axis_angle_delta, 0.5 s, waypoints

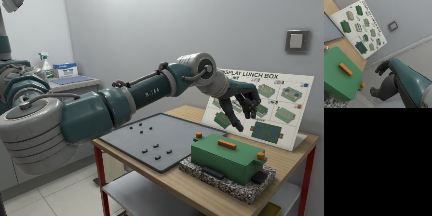R 389 -658 212, 24 -37 -90, 96 -7 29, 45, tips 15 17 124, 23 77 125, 6 77 125, -10 40 66, -22 39 60. Base. Camera -190 -855 434, 73 61 -30, 63 -78 -4

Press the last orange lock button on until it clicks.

position: -1.3 1.8 2.5; rotation: -0.78 -0.62 -0.02 11.5; gripper: 4.5; thumb: 0.0 0.0 0.0; index: 0.0 0.0 0.0; middle: 0.0 0.0 0.0; ring: 0.0 0.0 0.0; little: 0.1 -0.1 -0.1
base: 0.0 0.0 0.0
